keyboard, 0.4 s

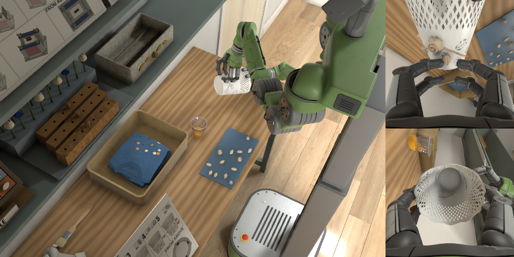R 273 1445 1433, -89 -14 -43, 23 -96 -17, 112, tips 18 -64 147, 18 64 147, -18 64 147, -18 -62 147. L 184 1376 1381, -30 95 -13, 42 1 -91, 21, tips 19 19 130, 18 -18 131, -18 -18 131, -18 18 130. Base. Camera 1606, 2 78 62, 100 -3 0

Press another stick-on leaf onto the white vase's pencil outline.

R> x15 L> a10 r5 w15
